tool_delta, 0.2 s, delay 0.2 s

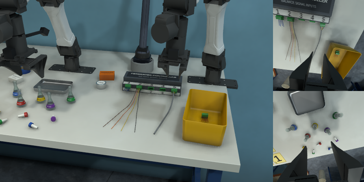R -332 401 888, 2 100 0, 97 -2 -24, 75. L 127 402 895, -2 100 0, 97 2 -23, 34. Camera 528, 1 46 89, 100 -1 0

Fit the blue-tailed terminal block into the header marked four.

R500500500 L539418525498503500500
